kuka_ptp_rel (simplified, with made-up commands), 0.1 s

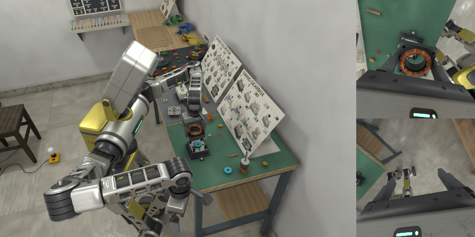R joints -20 127 34 106 -54 89 -147, 380 -308 292, 0 0 -100, 0 -100 0, 110. L joints 95 51 -81 131 -80 97 24, 317 163 170, 1 -1 -100, -84 -55 0, 78. Torso joints 389. Base. Camera 513 -693 1055, -23 71 -67, 96 26 -5

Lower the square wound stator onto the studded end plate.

R: PTP_REL {A1 0.02, A2 0.12, A3 0.08, A4 -0.31, A5 0.16, A6 0.21, A7 -0.16}
L: PTP_REL {A1 0.66, A2 2.54, A3 -0.38, A4 1.29, A5 0.73, A6 -0.02, A7 -1.98}
L: GRIP(67.7)
SET_torso({t1 -1.8})
